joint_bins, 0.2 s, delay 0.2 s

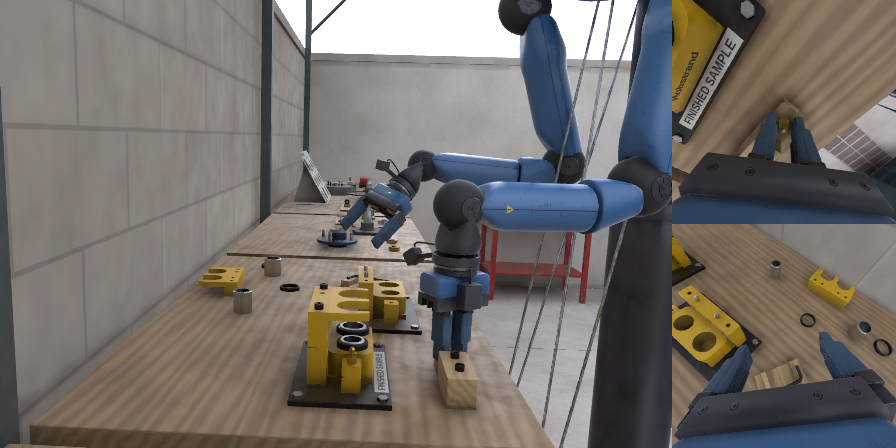R joints 22 -24 119 30 -56 117, 433 -257 137, 72 16 -67, 43 -86 26, 94. L joints 0 2 89 0 -91 101, 449 213 31, 0 0 -100, -98 -18 0, 23. Torso joints 831. Base. Camera 862 969 348, -28 -95 -15, -96 28 3

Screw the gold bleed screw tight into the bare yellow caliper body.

128 128 128 128 128 128 255 128 128 129 128 128 128 22 128 128 128 128
